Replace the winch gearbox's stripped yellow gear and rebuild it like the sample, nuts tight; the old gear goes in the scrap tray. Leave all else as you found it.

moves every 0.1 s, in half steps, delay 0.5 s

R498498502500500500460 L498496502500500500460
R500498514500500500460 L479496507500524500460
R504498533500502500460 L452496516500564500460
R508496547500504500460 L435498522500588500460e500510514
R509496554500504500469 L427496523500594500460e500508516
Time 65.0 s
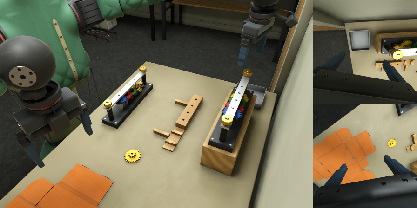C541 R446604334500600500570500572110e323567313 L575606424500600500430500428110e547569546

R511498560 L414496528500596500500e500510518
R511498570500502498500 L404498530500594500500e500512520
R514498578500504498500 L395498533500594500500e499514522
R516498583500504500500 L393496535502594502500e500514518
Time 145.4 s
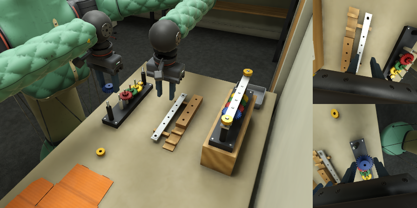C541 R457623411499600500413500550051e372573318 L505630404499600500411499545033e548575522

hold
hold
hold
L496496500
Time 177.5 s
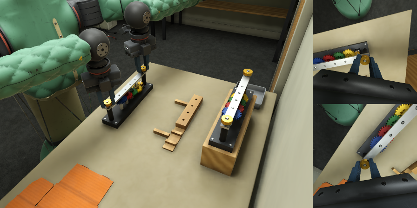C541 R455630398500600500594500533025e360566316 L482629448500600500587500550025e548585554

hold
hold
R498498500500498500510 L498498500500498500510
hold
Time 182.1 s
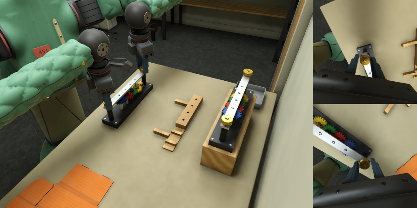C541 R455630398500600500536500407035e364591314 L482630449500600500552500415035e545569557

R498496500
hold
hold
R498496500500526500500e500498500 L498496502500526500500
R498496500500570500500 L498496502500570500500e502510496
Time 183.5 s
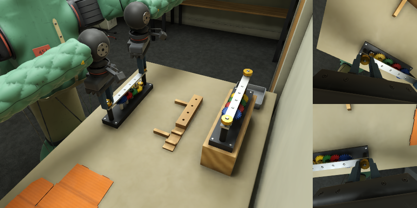C541 R455630398500600500452500412025e363587314 L482630449501600500469500405025e546572556

R498498498500610500500 L496496500502610500500
R496498498500610500500 L496496500500610500500e503514494
R496498500500610500500 L496496500500610500500
R496498500500612500500e498480502 L494496499500612500500
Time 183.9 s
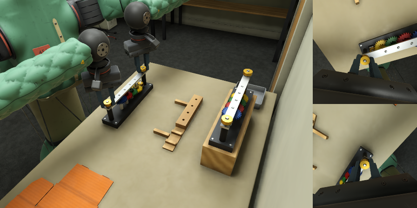C541 R455630399500600500402500478025e362583314 L482630449500600500408500460025e546575556

R496498500500612500500 L494496499502612500500
R496498500500610500500 L494496499502610500500e505516493
R496498500500610500500 L494496499500612502500
R496498500500610500500e501484504 L494496499500610502500e503516494
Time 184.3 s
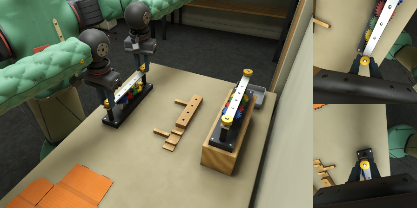C541 R455630399500600500418500557025e362579314 L482630449500600500409500541025e547577556

R496498500500612500500 L494496501502612500500
R496498500500610500500 L494496501502610500500e503514492
R496498500500610500500e501482504 L494498501502610500500
R496498500500608500500 L494498501502608500500
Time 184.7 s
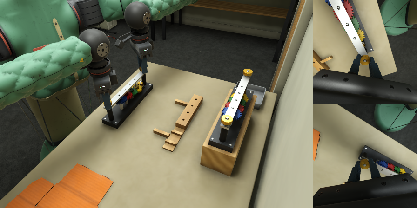C541 R455630398500600500498500600025e361574315 L482630449501600500479500598025e548581555

R496498501500610500500e501482504 L494498501502610500500e505518495
R496498501500610500500 L494498501502612500500
R496498501500608500500e501480506 L496498501502610500500e505516493
R498498502500584500500 L496498501502584500500
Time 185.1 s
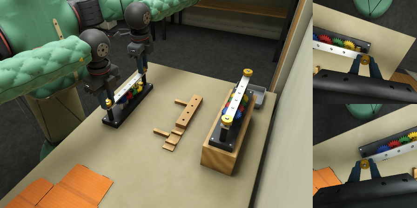C541 R455630398500600500566500575025e360570316 L482630448500600500551500586025e548583554

R498498502500540500500 L496496501500540500500
hold
hold
R498498500500500500510 L496496501500498500510
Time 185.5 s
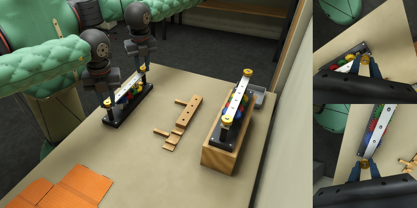C541 R455630398500600500600500502025e360565317 L482630448500600500598500520025e548586554

hold
hold
hold
L498498500
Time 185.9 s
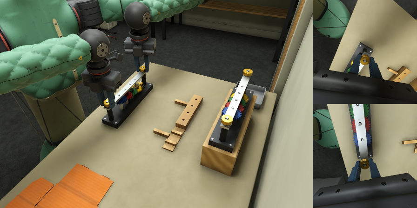C541 R455630398500600500593500464025e360562318 L482630448500600500598500481025e548587554

hold
R496496501500492498500 L498498500500492500500
R496496501500452498500 L496498500500454500500
R498498500500412500500e507526495 L496496500500412500500e500492498
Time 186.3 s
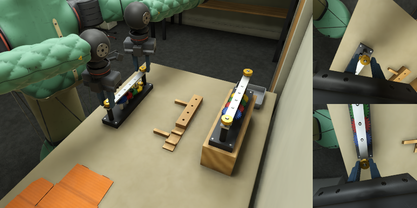C541 R455630398500600500593500463029e360562318 L482630449500600500598500481035e548587554

R498498500500394500500 L498496500500394500500
R498496500500392500500 L498496502500392500500e498490500
R496498501500390500500 L496498501500392500500
R498498502500390500500e507526495 L498496500500390498500e500492498
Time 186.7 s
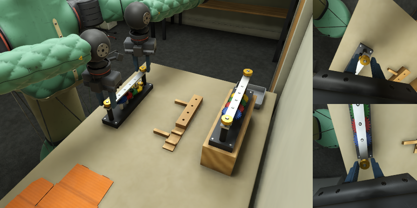C541 R455630398500600500594500466035e359562317 L482630449500600500599500484035e548587554

R498498500500392500500 L498498500500390500500
R498498500498392500500 L496498500500392500500e499488496
R498498500498388500500 L496498500500388500500
R498498500500388500500e506526497 L498496500500388500500
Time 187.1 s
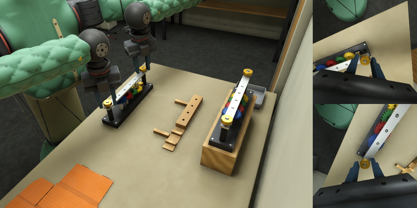C541 R455630398500600500592500538035e360567316 L482630449500600500584500554035e548585555

R496498500500390500500 L498498500500390500500
R496498501500390500500 L498496500500390500500e498488498
R498498502500388500500 L496496500500388500500
R498496500500392500500e506522499 L496496501502392500500
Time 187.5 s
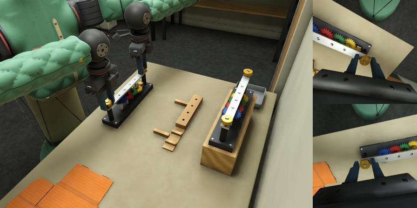C541 R455630398500600500534500594035e361572315 L482630449500600500516500599035e548582555

R498498500500392500500 L498496502502392500500
R498498500500388500500e504522499 L498496500500388500500e498488498
R498498500500390500500 L498498500500390498500
R496498501498390498500 L496496500500390498500
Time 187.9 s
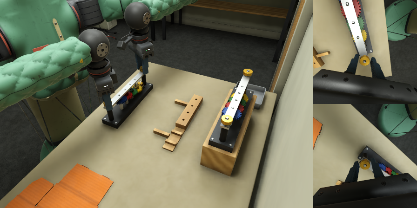C541 R455630398500600500452500588035e361577315 L482630448500600500436500577035e547579555

R496498501500392498500e504522499 L496498500500392500500e499490496
R498498500500388500500 L498498500500388500500
R498496500500388500500 L498496502500388500500e498490500
R498498500500390500500 L498498502500390500500
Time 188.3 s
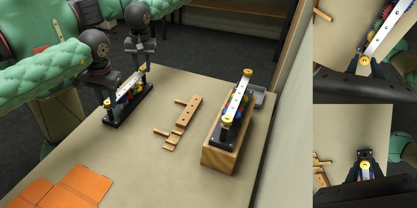C541 R455630398500600500403500523035e362581314 L482630449500600500400500505035e547576556

R498498500500390500500e504518500 L498496500498390498500e498488498
R498498500500390500500 L498496498498390498500
R496496501500388498500 L496496500500388500500e498488498
R496498501500398498500 L496498501500398500500
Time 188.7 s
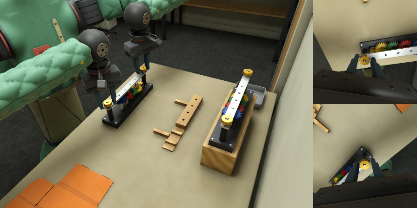C541 R455630398500600500418500443035e363585314 L482630448500600501430500429035e546573556

R498498500500436500500 L498496500500436500500
R498498500500478500500 L498498500500478500500
hold
hold
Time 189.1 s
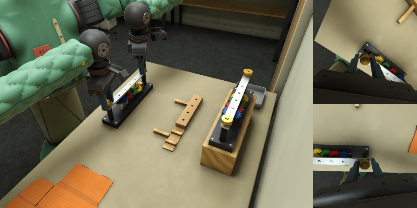C541 R455630398500600500487500401035e364589314 L482630448501600500506500400035e546570556

R498496500500502500465 L496496500500500500465
hold
hold
hold
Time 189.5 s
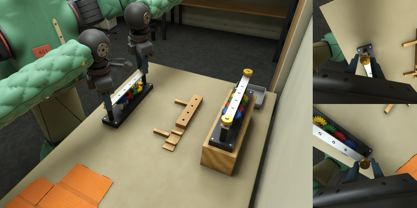C541 R455630398500600500536500407035e364591314 L482630449500600500552500415035e545569556

hold
hold
hold
hold
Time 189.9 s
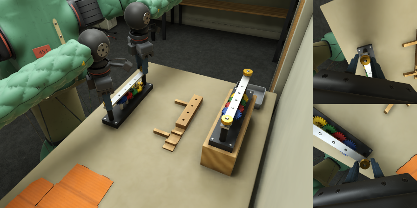C541 R455630398500600500535500406035e364591314 L482630449500600500553500415029e545569556

R498498500500506500500 L498496502500508500500
R498498500500544500500e498492500 L498496502500546500500e502506496
R498498500500586500500 L498496502500586500500
R498498500500604500500 L498496502500604500500
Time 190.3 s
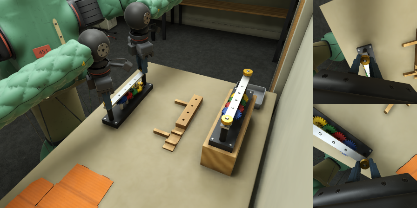C541 R455630398500600500535500406025e364591314 L482630448500600500553500415025e545569556

R496498500500604500500e498490500 L498496502500606500500e503516494
R496498500500606500500 L498496500500606500500
R498498500500608500500 L498496500500608500500e505518495
R498498500500606500500 L498496500500606500500
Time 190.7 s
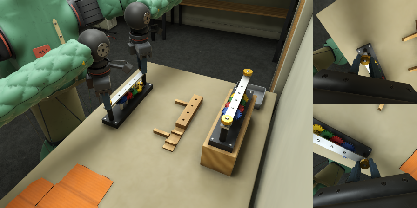C541 R455630398500600500513500401025e364590314 L482630448500600500531500405025e545569556

R498498500500606500500e500486502 L498496500500606500500e503514494
R498498500500606500500 L496496500500606500500
R498498500500606500500 L496496500500606500500e504514497
R498498500500608500500 L496496500500608500500
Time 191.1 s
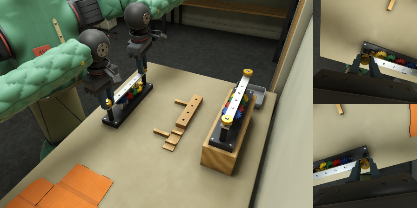C541 R455630398500600500437500422025e363587314 L482630449500600500453500412025e546572556

R498498500500608500500e500482502 L496496500500608500500
R498496500500606500500 L496496500502608500500
R498496500500606500500 L496496500502606500500e503512490
R496496500500604500500 L494496499500604500500
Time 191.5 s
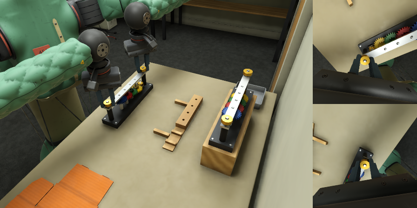C541 R455630398500600500400500491025e362583314 L482630449501600500404500473025e547575556

R498496500500606500500e502486502 L494496499500606502500
R498496500500606500500 L494496499502604500500
R498496500500608500500e500484502 L494496499500608500500e503512492
R496496500500606500500 L494496499500608502500
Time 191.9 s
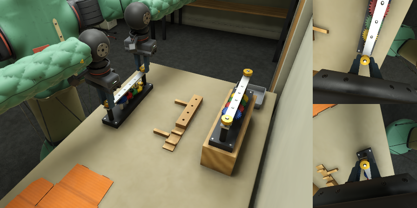C541 R455630398500600500425500566025e362579314 L482630449501600500414500552025e547578555

R498496500500606500500e501480504 L494496501502606502500
R498496500500608500500 L494496501502608500500
R498496500500608500500 L494496501500608500500e502514496
R496496500500608500500 L494496501500608500500
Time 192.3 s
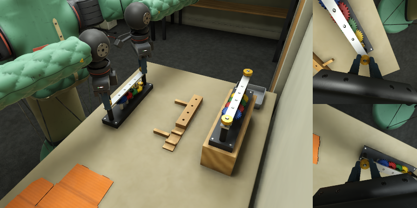C541 R455630398500600500506500600025e361574315 L482630449501600500488500599025e548581555

R498496500500600498500e500484504 L494496501502600500500
R498496500500566500500 L494496501502566500500
R496496500500526500500 L496496500500526500500
hold
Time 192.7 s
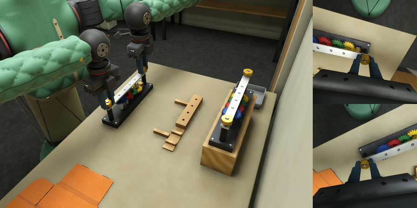C541 R455630398500600500569500572025e361570316 L482630448500600500555500583025e548583554

hold
L496496500
hold
R498496500500502500518 L496496500500504500518
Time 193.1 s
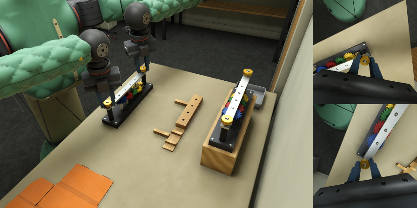C541 R455630398500600500597500524027e360566316 L482630449500600500591499542027e548585554

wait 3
L498498500500500500500
hold
R498486502 L498484500
R496464501 L496464500
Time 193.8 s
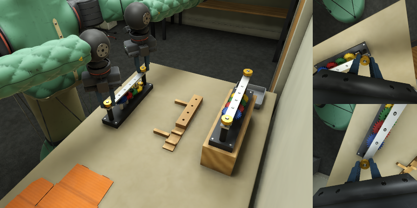C541 R455630398500600500597500523031e360566316 L482630449500600500592500540033e548585554

R494442499 L498442502e498474500
R495424495 L499424506e495462505
R490418487 L504418515
R483416474 L511418528
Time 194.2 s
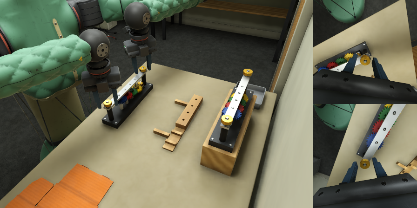C541 R455630398500600500597500522044e360566317 L482630448500600500592500540044e548585554

R478436463 L518436536
R475462457e454496494 L519462541
R478484465 L514484532
L506492515
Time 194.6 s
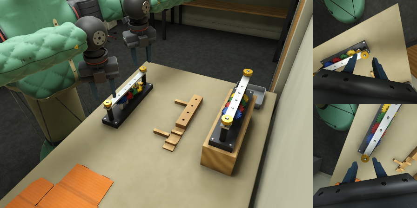C541 R455619398500600500597500522044e358561317 L482619449500600500592500540044e547579555

hold
R498498500 L498498500
hold
hold
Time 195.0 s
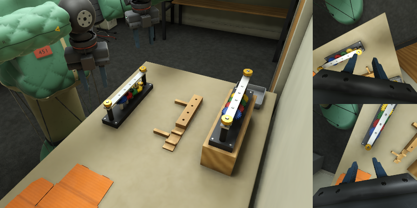C541 R451606390500600500597500523044e349556317 L486606457500600500592500540044e545576564

hold
hold
hold
hold
